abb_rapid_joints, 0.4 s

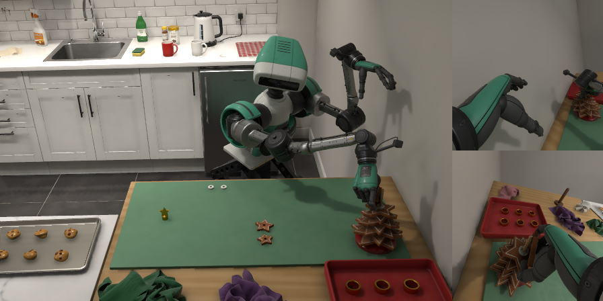R joints 108 18 -59 38 30 -90 86, 772 -306 155, 33 10 -94, 32 -95 1, 28, tips 18 18 106, 16 77 107, 6 45 63, -10 43 56, -22 42 51. L joints 94 -8 -16 102 10 -108 38, 547 4 390, 51 -38 -77, -85 -6 -53, 96, tips 15 12 123, 21 -106 124, 4 -106 125, -12 -107 122, -28 -104 102. Torso joints 167. Base. Camera 1371 -1542 1093, -63 61 -49, 70 71 -3
T_ROB_R: MoveAbsJ [107.7,18.5,-59.4,38.1,29.7,-90.3,86.2], vmax, fine, tool0;
T_ROB_R: g_MoveTo 27.8;
T_ROB_R: Set_thumb [17.6,18.1,106.1];
T_ROB_R: Set_index [16.4,77.0,107.5];
T_ROB_R: Set_middle [6.4,44.8,62.6];
T_ROB_R: Set_ring [-9.8,42.8,55.9];
T_ROB_R: Set_little [-22.0,41.6,51.1];
T_ROB_L: MoveAbsJ [94.3,-8.4,-16.1,101.6,9.9,-107.9,37.5], vmax, fine, tool0;
T_ROB_L: g_MoveTo 96.0;
T_ROB_L: Set_thumb [15.2,12.0,123.1];
T_ROB_L: Set_index [21.1,-105.7,124.2];
T_ROB_L: Set_middle [4.0,-106.3,125.3];
T_ROB_L: Set_ring [-12.5,-106.9,121.5];
T_ROB_L: Set_little [-28.1,-104.4,102.2];
Set_torso [167.5];
Set_base [0.0,0.0,0.0];

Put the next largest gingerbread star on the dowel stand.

T_ROB_R: MoveAbsJ [107.0,26.2,-56.2,50.9,32.9,-95.0,81.6], vmax, fine, tool0;
T_ROB_R: g_MoveTo 33.6;
T_ROB_R: Set_thumb [15.5,14.3,109.0];
T_ROB_R: Set_index [15.3,79.7,109.8];
T_ROB_R: Set_middle [6.4,43.8,71.4];
T_ROB_R: Set_ring [-9.8,40.8,62.9];
T_ROB_R: Set_little [-21.0,39.3,57.8];
T_ROB_L: MoveAbsJ [94.3,-8.5,-16.3,101.6,9.8,-107.9,37.6], vmax, fine, tool0;
T_ROB_L: Set_thumb [15.1,12.0,123.1];
Set_base [0.0,-0.1,0.0];
